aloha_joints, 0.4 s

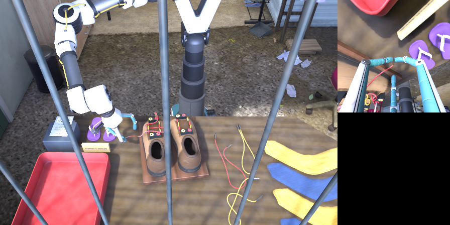R joints 84 68 -109 80 -75 71 -1, 468 -401 839, -14 19 -97, -98 -15 12, 39, tips 0 -9 200, 7 5 199, -52 30 199. Torso joints 404. Base. Camera 1298 -304 1835, -69 8 -72, 14 99 -2
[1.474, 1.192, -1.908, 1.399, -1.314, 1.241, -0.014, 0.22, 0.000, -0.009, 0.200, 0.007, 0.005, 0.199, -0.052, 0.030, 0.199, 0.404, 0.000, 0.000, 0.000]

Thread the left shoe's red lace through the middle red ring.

[1.427, 1.171, -1.911, 1.368, -1.318, 1.185, -0.031, 0.14, 0.000, -0.004, 0.198, 0.001, -0.002, 0.197, -0.052, 0.030, 0.200, 0.404, 0.000, 0.000, 0.000]
